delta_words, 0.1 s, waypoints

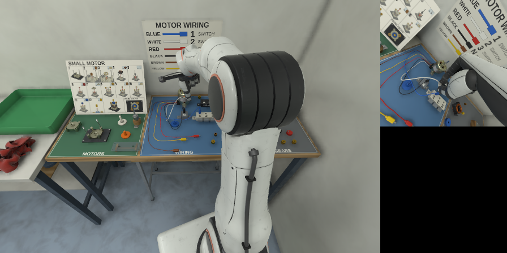R -12 536 715, 14 99 5, -22 -2 98, 0, tips 20 52 177, 23 79 179, 9 64 89, -14 61 79, -31 60 72. Base. Camera 717, 0 73 69, 100 0 0

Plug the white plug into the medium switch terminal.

R right 5 up 10 away 5 tipnear 2 tipleft 7t503521493i503478492m500500500r500500499l501499500 B500500500
